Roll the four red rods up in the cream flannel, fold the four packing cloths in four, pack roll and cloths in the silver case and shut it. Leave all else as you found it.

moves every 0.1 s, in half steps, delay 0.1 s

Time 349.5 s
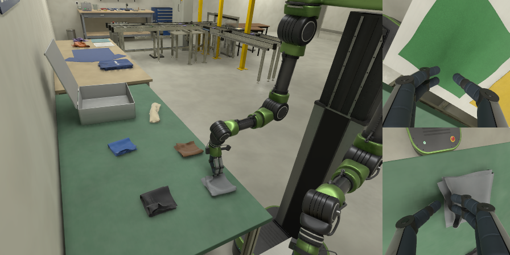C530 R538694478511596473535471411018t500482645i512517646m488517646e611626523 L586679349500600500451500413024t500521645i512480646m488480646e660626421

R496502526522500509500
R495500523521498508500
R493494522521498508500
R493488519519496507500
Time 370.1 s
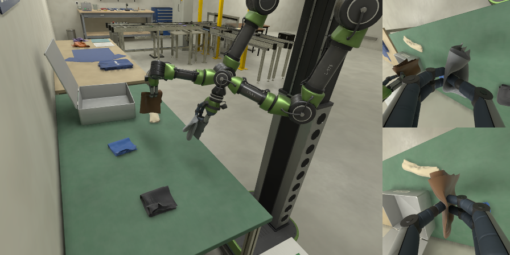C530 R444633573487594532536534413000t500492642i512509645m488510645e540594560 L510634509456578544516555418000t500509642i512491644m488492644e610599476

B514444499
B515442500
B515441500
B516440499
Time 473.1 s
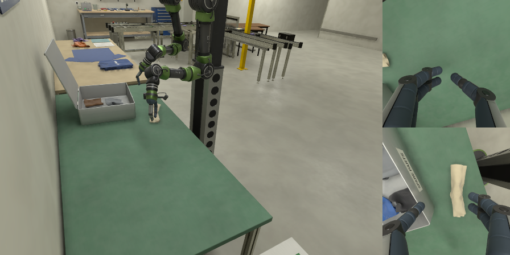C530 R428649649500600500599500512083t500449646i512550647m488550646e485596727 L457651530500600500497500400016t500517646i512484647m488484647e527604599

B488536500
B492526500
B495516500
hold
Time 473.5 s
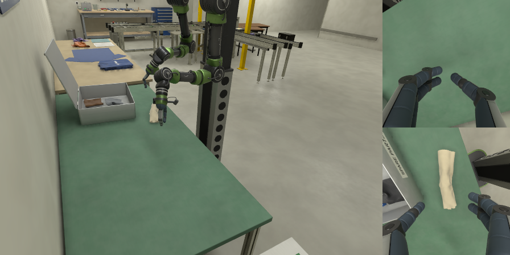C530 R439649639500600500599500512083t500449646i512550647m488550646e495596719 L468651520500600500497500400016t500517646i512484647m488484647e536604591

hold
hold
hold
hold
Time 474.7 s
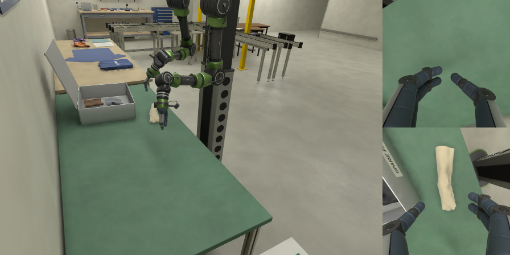C530 R439657639500600500599500512083t500449646i512550647m488550646e495603718 L468659520500600500497500400016t500517646i512484647m488484647e536612591

R503550499e500552500 L502552501e500552500
R502540501e500552500 L502538501e500552500
Re500536500 Le500536500
hold
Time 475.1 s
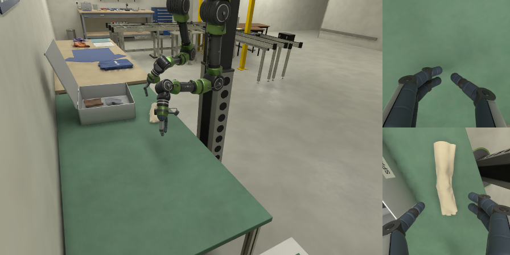C530 R439665639500600500599500512083t500449646i512550647m488550646e495612718 L468667520500600500497500400016t500517646i512484647m488484647e536620591

hold
hold
R502512501
R502526501
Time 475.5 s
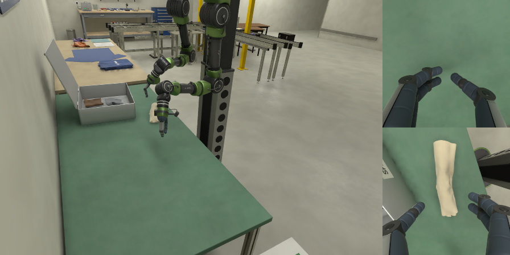C530 R439666639500600500599500512083t500449646i512550647m488550646e495612718 L468668520500600500497500400016t500517646i512484647m488484647e536621591

R499548502
R496564502
R494580501
R496586502
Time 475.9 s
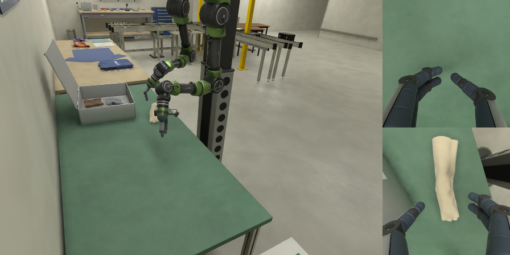C530 R438675639500600500599500511083t500449646i512550647m488550646e495612718 L468668520500600500497500400016t500517646i512484647m488484647e536621591

R496584502
R498576503
R499564502
R500554500
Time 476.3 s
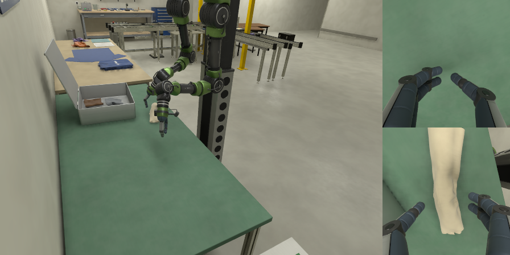C530 R437689639500600500599500512083t500449646i512550647m488550646e494613716 L468668520500600500497500400016t500517646i512484647m488484647e536621591

R500544500
R502538501
R502530501
R502522501
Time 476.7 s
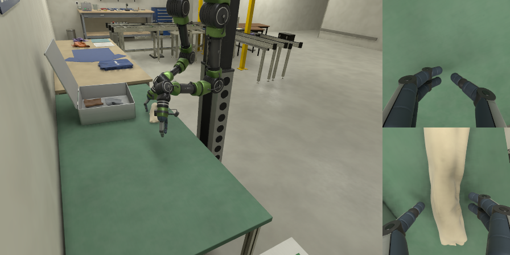C530 R437696639500600500599500512083t500449646i512550647m488550646e494614714 L468668520500600500497500400016t500517646i512484647m488484647e536621591

R502514501 L502500501
hold
hold
Rm500499500
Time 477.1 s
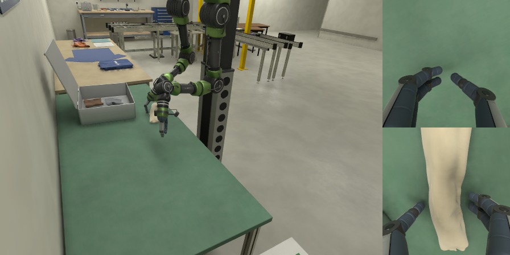C530 R437697639500600500599500512080t500451646i512549647m488548646e494614714 L468668520500600500497500400016t500517646i512484647m488484647e536621591

Rt500504500i500497500m500496500
Rt500502500i500498500m500498500
Rt500505500i500496500m500496500
Rt500503500
Rt500503500m500497500
Rt500507500i500494500m500493500
Rt500501500i500499500m500499500
Rt500506500i500495500m500495500
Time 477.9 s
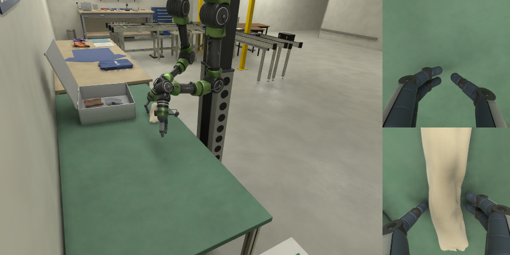C530 R437697639500600500599500512066t500458646i512543647m488542646e494614714 L468668520500600500497500400016t500517646i512484647m488484647e536621591

Rt500499500i500499500m500500501
Rt500502500i500496500m500497500
Rt500503500m500497500
Rt500501500m500498500
Rt500505500i500497500m500497500
Rt500502500i500496500m500497500
Rt500504500i500497500
Rt500503500i500497500m500497500
hold
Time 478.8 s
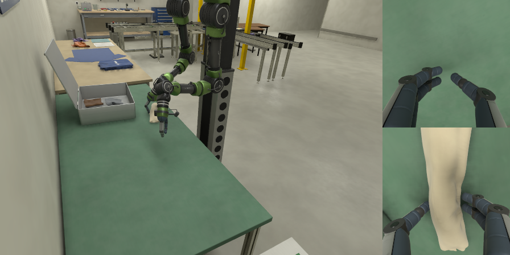C530 R437697639500600500599500512055t500464646i512537647m488536647e494614714 L468668520500600500497500400016t500517646i512484647m488484647e536621591

Rt500508498i500494499m500494499
Rt500502500i500498500m500498500
Rt500507498i500494499m500495499
Rt500511498i500491499m500491499
Rt500513497i500489498m500489498
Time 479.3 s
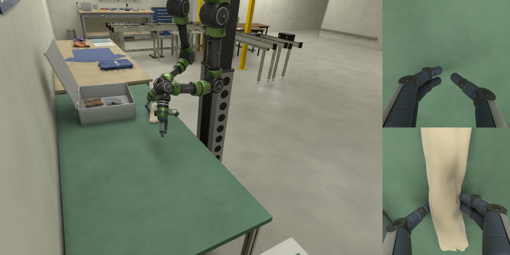C530 R437697639500600500599500512045t500470645i512532646m488532646e494614714 L468668520500600500497500400016t500517646i512484647m488484647e536621591

Rt500511498i500491499m500490499
Rt500510498i500491499m500491499
hold
Rt500510498m500491498
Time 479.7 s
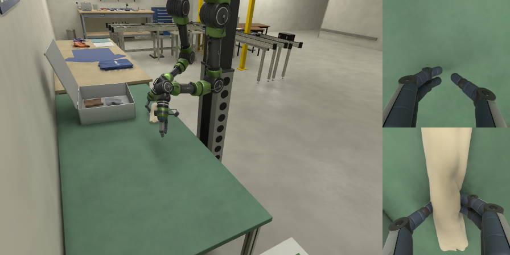C530 R437697639500600500599500512036t500475644i512528646m488528646e494614714 L468668520500600500497500400016t500517646i512484647m488484647e536621591

Rt500511498i500490498
Rm500490498
hold
Rt500512497
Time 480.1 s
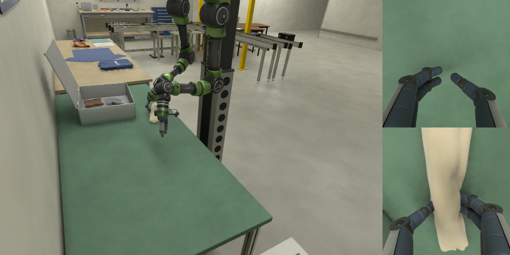C530 R437697639500600500599500512036t500474645i512528647m488528646e494614714 L468668520500600500497500400016t500517646i512484647m488484647e536621591

hold
hold
hold
hold
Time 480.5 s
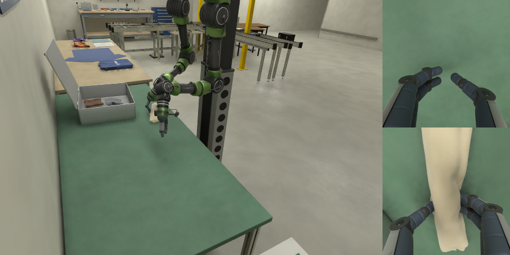C530 R437697639500600500599500512036t500474645i512528647m488527646e494614714 L468668520500600500497500400016t500517646i512484647m488484647e536621591

hold
hold
hold
hold
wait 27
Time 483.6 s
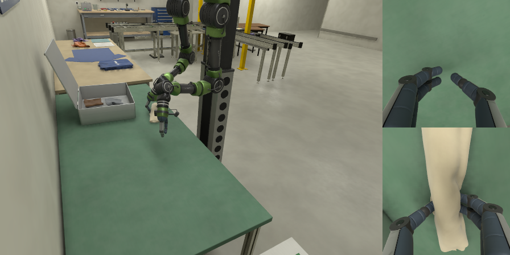C530 R437697639500600500599500512036t500474645i512528647m488528646e494614714 L468668520500600500497500400016t500517646i512484647m488484647e536621591

hold
R500498500
R500494500
R500488500
R502484501
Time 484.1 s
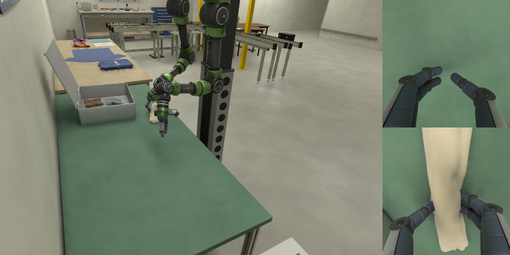C530 R437696639500600500599500512036t500474645i512528647m488527646e494614714 L468668520500600500497500400016t500517646i512484647m488484647e536621591

R503480502
R503478502t500512497i500491498m500491499
R502472501m500491498
R500470500t500509497i500492498m500492498
